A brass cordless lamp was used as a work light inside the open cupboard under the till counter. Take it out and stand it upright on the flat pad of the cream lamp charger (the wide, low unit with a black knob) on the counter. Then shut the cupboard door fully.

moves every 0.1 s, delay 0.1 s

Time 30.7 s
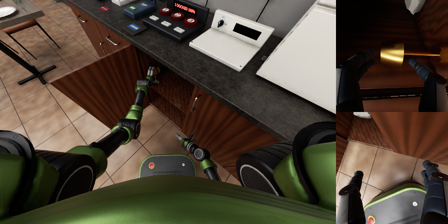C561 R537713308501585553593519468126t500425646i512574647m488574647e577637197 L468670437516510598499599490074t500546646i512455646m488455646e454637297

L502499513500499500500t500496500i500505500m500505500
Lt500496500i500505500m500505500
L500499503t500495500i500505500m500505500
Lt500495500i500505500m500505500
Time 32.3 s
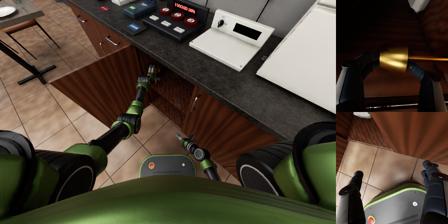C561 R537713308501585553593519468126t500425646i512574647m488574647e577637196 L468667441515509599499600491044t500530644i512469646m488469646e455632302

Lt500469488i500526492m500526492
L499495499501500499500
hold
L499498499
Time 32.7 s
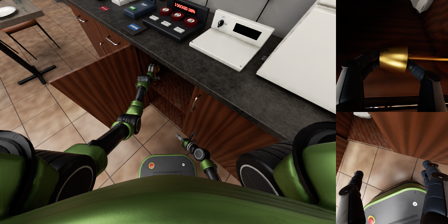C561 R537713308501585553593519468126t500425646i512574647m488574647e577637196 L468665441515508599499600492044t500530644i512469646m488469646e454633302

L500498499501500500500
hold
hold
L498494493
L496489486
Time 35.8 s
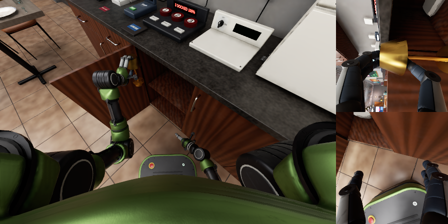C561 R537712308501585553593519468126t500425646i512574647m488574647e577637197 L448608385516509598498600491044t500530644i512469646m488469646e446649274

R500469500e500473499 L500468499e500472503
R500467499e501471498 L500466499e500471505
R500468499e501472499 L500467499e500472503
R500471499e501473500 L500470499e500473502
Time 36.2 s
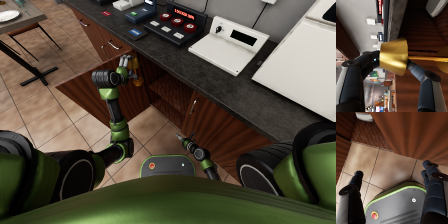C561 R537711309501585553593519468126t500425646i512574647m488574647e577637196 L447607385516509598498600491044t500530644i512469646m488469646e446649275

R500474500e500474500 L500473499e500474500
R500474500e500474500 L500473499e500474500
R500474500e500474500 L500472499e500474500
R500473499e500473500 L500472499e500473500
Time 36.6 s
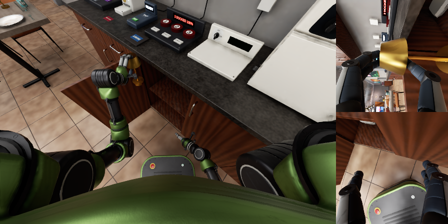C561 R537711309501585553593519468126t500425646i512574647m488574647e577637196 L447607385516509598498600491044t500530644i512469646m488469646e446648275

R500473499e500473500 L500472499e500473499
R500473499e500473500 L500472499e500473499
R500473499e500473500 L500472499e501473499
R500473500e500473500 L500472499e500473500
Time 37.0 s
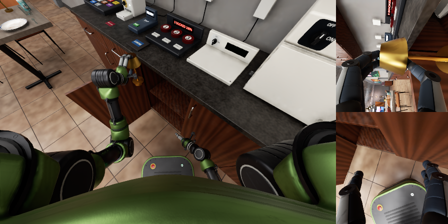C561 R537711308501585553593519468126t500425646i512574647m488574647e577637196 L447607385516509598498600491044t500530644i512469646m488469646e446648275

R500473500e500473500 L500472499e500473500
R500476500e500474501 L500475499e501474497
R500482499e500477502 L500481499e501478495
R500489499e500485501 L500488499e501486495
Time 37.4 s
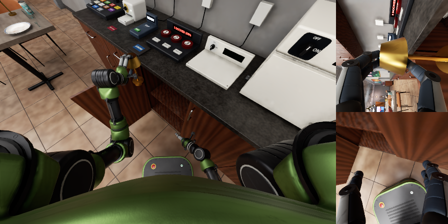C561 R537711309501585553593519468126t500425646i512574647m488574647e577637196 L447607385516509598498600491044t500530644i512469646m488469646e446648275

hold
hold
hold
L501488498501499500500
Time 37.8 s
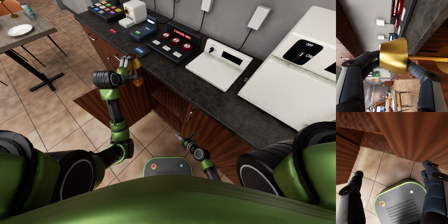C561 R537713309501585553593519468126t500425646i512574647m488574647e577637197 L447609385516509598498600491044t500530644i512469646m488469646e446649274

L503478497502500499500
L510466495503500499500
L519459494504501499500
L534457493504502500500
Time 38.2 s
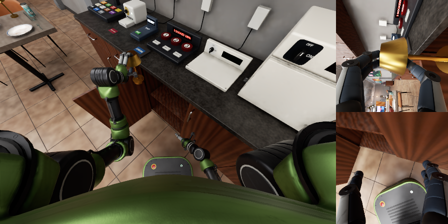C561 R537713309501585553593519468126t500425646i512574647m488574647e577637197 L449601385516507598499600493044t500530644i512469646m488469646e446648277

L547459492504503500500
L558465492503503499500
L564471492502503499500
L568477493502504499500
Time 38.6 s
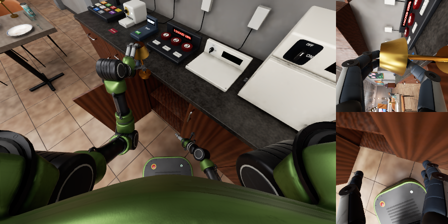C561 R537713308501585553593519468126t500425646i512574647m488574647e577637197 L465589383519504598499600497044t500530644i512469646m488469646e451644285

L570482495501505500500
L571486497501505500500
L571488499501505500500
L571491501500505500500
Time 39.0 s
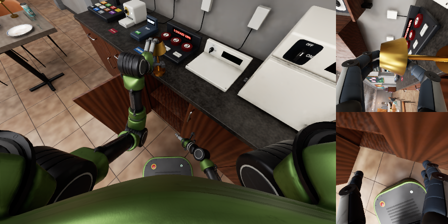C561 R537713308501585553593519468126t500425646i512574647m488574647e577637197 L488583383523503597499600497044t500530644i512469646m488469646e463640290

L570492503500505500500
L570493504500506500500
L570494506500506500500
L570494507499506500500
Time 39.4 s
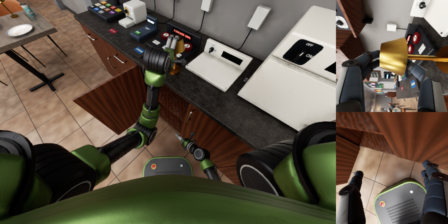C561 R537713308501585553593519468126t500425646i512574647m488574647e577637197 L515581386530503595499600497044t500530644i512469646m488469646e477635293

L570495508499506500500
L570497510499507500500
L569499511499507500500
L567500512499507500500t500471490i500527491m500527491
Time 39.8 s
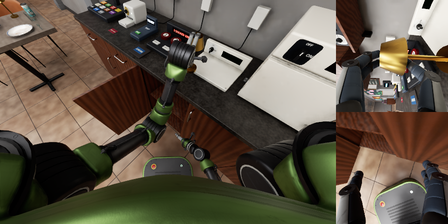C561 R537713308501585553593519468126t500425646i512574647m488574647e577637197 L539580390536505593498600495044t500530644i512469646m488469646e488628296

L565501512500506501500
L560503511500506501500
L554505510499505500500
L545507509499505500500
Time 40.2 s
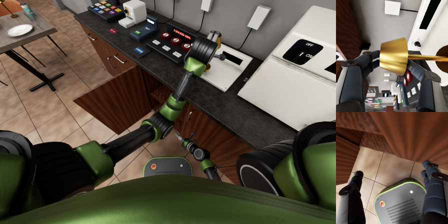C561 R537713308501585553593519468126t500425646i512574647m488574647e577637197 L560582395542507590497600494044t500530645i512469646m488469646e497620298

L536509507
L524511505500503500500
L515512503
hold
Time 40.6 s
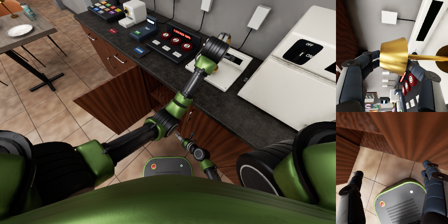C561 R537713308501585553593519468126t500425646i512574647m488574647e577637197 L570585398545507589496600493044t500530645i512469646m488469646e500617298

L502503500
hold
hold
hold
hold
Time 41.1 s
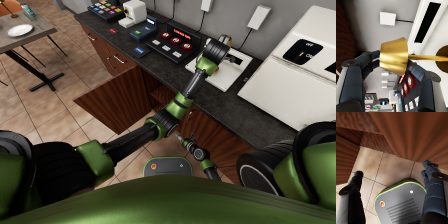C561 R537713308501585553593519468126t500425646i512574647m488574647e577637197 L571587398546507589496600493044t500530645i512469646m488469646e500617298

hold
L498497499
hold
L498497499
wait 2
L499499499
L499502499
L499504498
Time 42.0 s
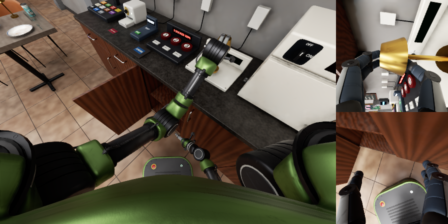C561 R537713308501585553593519468126t500425646i512574647m488574647e577637197 L571587398546507589497600493044t500530645i512469646m488469646e500617298

L498505498
L498505498
L499506499
L499506499
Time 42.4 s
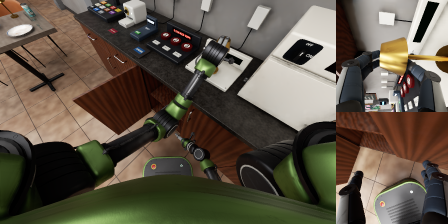C561 R537713308501585553593519468126t500425646i512574647m488574647e577637197 L571589398546507589497600494044t500530645i512469646m488469646e500618297

L499507499
L499498499
hold
hold
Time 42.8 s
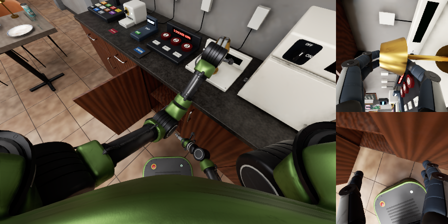C561 R537713309501585553593519468126t500425646i512574647m488574647e577637197 L571589399546507589497600494044t500530645i512469646m488469646e500618298

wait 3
Lt500485497i500514497m500514497
Lt500499500i500501500m500501500
Lt500501500i500499500m500499500
Lt500502500i500497500m500497500
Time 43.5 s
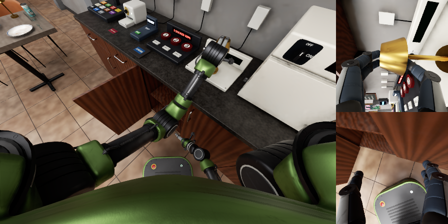C561 R537713308501585553593519468126t500425646i512574647m488574647e577637197 L571589398546507589497600494046t500532645i512468646m488468646e500618298

Lt500503500i500496500m500496500
Lt500507500i500493500m500493500
Lt500508500i500495500m500495500
Lt500505500
hold
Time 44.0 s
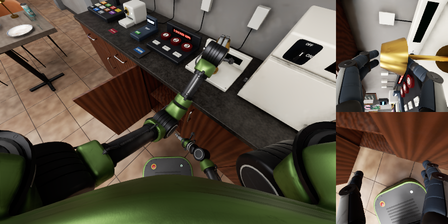C561 R537713308501585553593519468126t500425646i512574647m488574647e577637197 L571589398546507589497600494059t500538645i512462646m488462646e500618298

hold
L497499494t500508500i500491500m500491500
L492499487t500509500i500490500m500490500
L486497476
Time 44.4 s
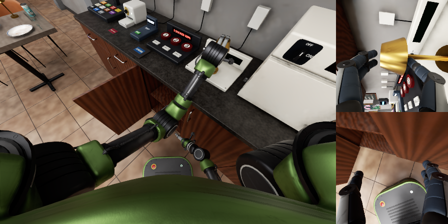C561 R537713308501585553593519468126t500425646i512574647m488574647e577637197 L571589398546507589497600494068t500543645i512458647m488458647e500618297

L480493465i500496500m500496500
L471491460500501501500t500494500i500505500m500505500
L461489461499501503500t500494500i500505500m500505500
L451495474499502505500i500505500m500505500
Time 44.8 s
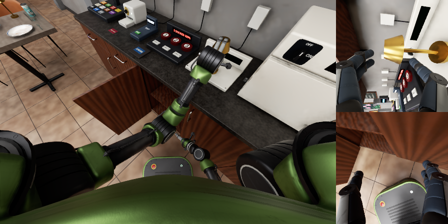C561 R537713309501585553593519468126t500425646i512574647m488574647e577637197 L564587387546508588496600494075t500546645i512454647m488454647e497624293

L443505495499504508500t500495500i500505500m500505500
L439515515498505511500t500495500i500505500m500505500
L438520527498506512500t500495500i500505500m500505500
L439521531498506512500t500495500i500505500m500505500
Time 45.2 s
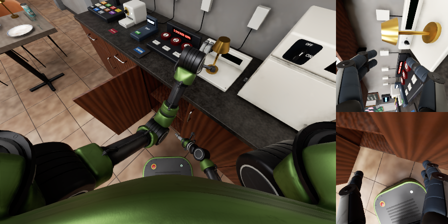C561 R537713309501585553593519468126t500425646i512574647m488574647e577637197 L546590385549514586486599492063t500540645i512460647m488460646e489630293

L439521532498506512500t500495500i500505500m500505500
L438521532497506512500t500495500i500505500m500505500
L438521531497507512500t500495500i500505500m500505500
L437520530497507512500t500495500i500505500m500505500
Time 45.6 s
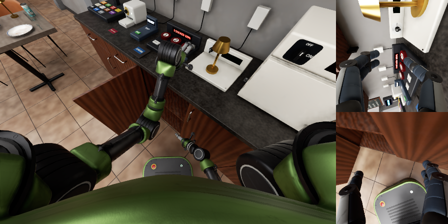C561 R537713308501585553593519468126t500425646i512574647m488574647e577637197 L526597395553524582472595490052t500534645i512466647m488465647e478631298

L437520529497507511500t500495500i500505500m500505500
L436519528497506511500t500495500i500505500m500505500
L435518527497506511500t500495500i500505500m500505500
L434516526497506511500t500495500i500505500m500505500
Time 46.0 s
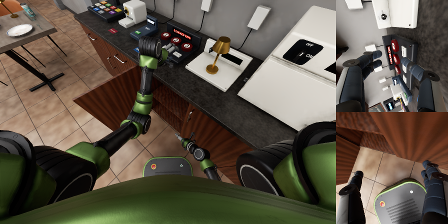C561 R537713308501585553593519468126t500425646i512574647m488574647e577637197 L505605404555534576459591489041t500528645i512471647m488471647e467630303

L434516524496507511500t500495500i500505500m500505500
L433516522496507511500t500495500i500505500m500505500
L433516520496506511500t500495500i500505500m500505500
L432515518496506510500t500495500i500505500m500505500
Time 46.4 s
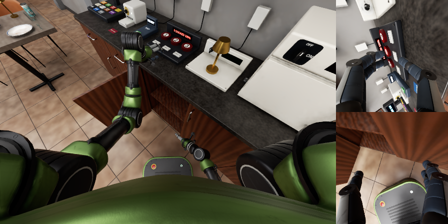C561 R537713308501585553593519468126t500425646i512574647m488574647e577637197 L482610412556545569447584489029t500523645i512477647m488477647e457627308

L431515515495506510500t500495500i500505500m500505500
L431515512494507510500t500495500i500505500m500505500
L430516510494507510500t500495500i500505500m500505500
L430516507494507509500t500495500i500505500m500505500
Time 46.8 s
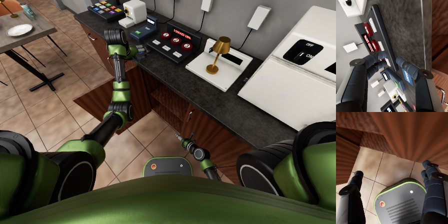C561 R537713308501585553593519468126t500425646i512574647m488574647e577637196 L459616416556555562437577489018t500517645i512482647m488482647e446622313

L430516504494506509500t500495500i500505500m500505500
L430516501493506508500t500495500i500505500m500505500
L431516499493506508500t500495500i500505500m500505500
L431518497493507508500t500495500i500505500m500505500
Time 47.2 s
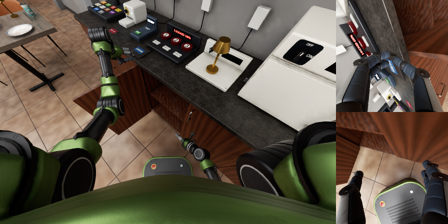C561 R537713308501585553593519468126t500425646i512574647m488574647e577637196 L433623417555566551428569488005t500510645i512488647m488488647e432615316

L432519495493507508500t500495500i500505500m500505500
L432520493493507508500i500505500m500505500
L433522491493506508500t500499500i500501500m500501500
L434524488493506507500t500492496i500507497m500507497
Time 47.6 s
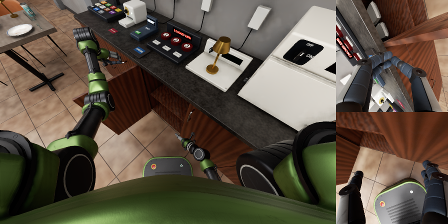C561 R537713308501585553593519468126t500425646i512574647m488574647e577637196 L413629415553574542423562489000t500506645i512493647m488493647e425610317

L436526486493506507500t500482490i500514493m500514493
L437528483493507507500t500474483i500522488m500522488
L439529481493507508500t500480488i500516492m500516492
L440530479493507508500t500488493i500511495m500511495
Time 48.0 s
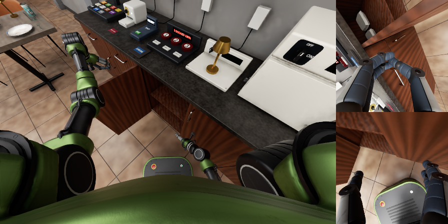C561 R537713308501585553593519468126t500425646i512574647m488574647e577637196 L388640408550581530417555490000t500499642i512498645m488498645e413602317

L442531476493507508500t500496498i500504498m500504498
L445531475494506508500t500502501i500499500m500499500
L450529474495506507500t500504502i500498501m500497501
L458526476495505506500t500503501i500498501
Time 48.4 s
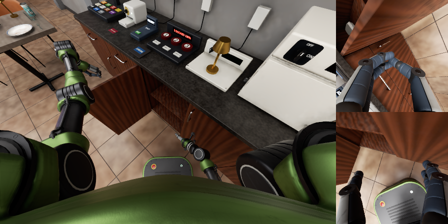C561 R537713308501585553593519468126t500425646i512574647m488574647e577637196 L372650401546587520413548493000t500501643i512496646m488496646e407597317

L467521479496505505500
L477515484497503504500i500499500
hold
L496502495
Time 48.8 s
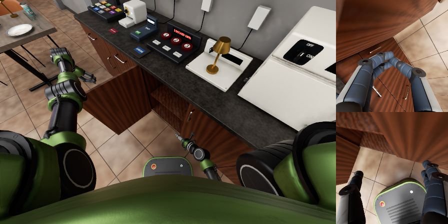C561 R537713308501585553593518468126t500425646i512574647m488574647e578637196 L361657394542590514410543495000t500503643i512495646m488495646e401591315

hold
hold
hold
hold
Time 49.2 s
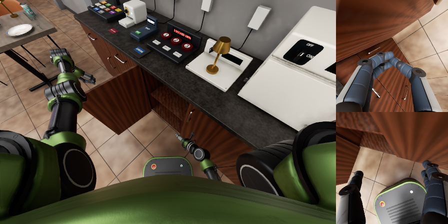C561 R537713308501585553593519468126t500425646i512574647m488574647e577637196 L360657393542590514410543495000t500503643i512495646m488495646e401592315

hold
L502498499
L503499499
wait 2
L502498499
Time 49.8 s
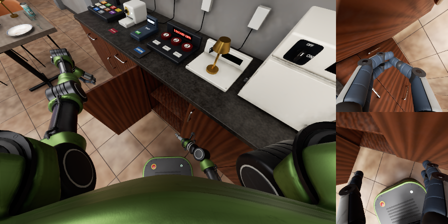C561 R537713308501585553593519468126t500425646i512574647m488574647e577637196 L361658393542590514410543495000t500503643i512495646m488495646e401593315

hold
hold
L503498496
L506498492
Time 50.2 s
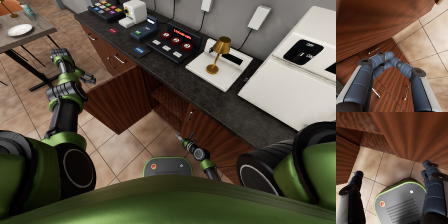C561 R537713308501585553593519468126t500425646i512574647m488574647e577637196 L361658393542590514410543495000t500503643i512495646m488495646e402593315

L510499488
L513499485
L515499484
L515499483
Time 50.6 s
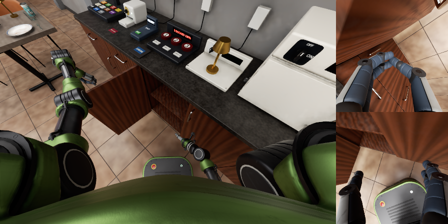C561 R537713308501585553593518468126t500425646i512574647m488574647e577637196 L363657391542590514410543495000t500503643i512495646m488495646e404602312

L516499482500501500500
L516499481
L516499480501501499500
L516499479502501498500
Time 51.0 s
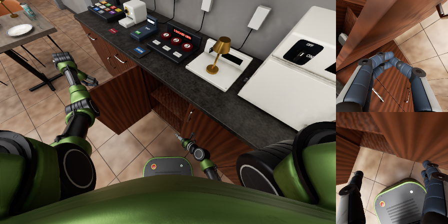C561 R537713308501585553593518468126t500425646i512574647m488574647e577637197 L368657385541590514409542496000t500503643i512495646m488495646e408613307

L518500478503502497500
L521500475504502497500
L526501471504502497500t500502500
L531501467505502497500
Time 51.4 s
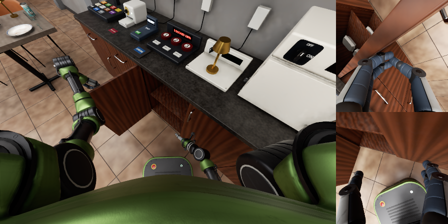C561 R537713308501585553593518468126t500425646i512574647m488574647e577637196 L375658377544588516411545499000t500503643i512495646m488495646e413626298

L539501463506502497500
L545501461506502497500
L550501461506502498500t500501501
L553502463506502498500
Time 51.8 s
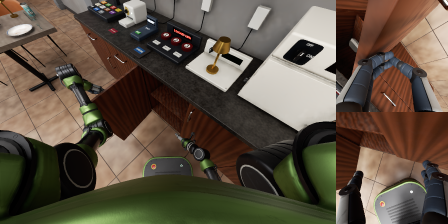C561 R537713308501585553593518468126t500425646i512574647m488574647e577637197 L388658366547586521412547504000t500504643i512495646m488495646e422639286

L556502466505501499500
L558502469505500499500
L560502473505500499500
L560503476505500499500m500501500
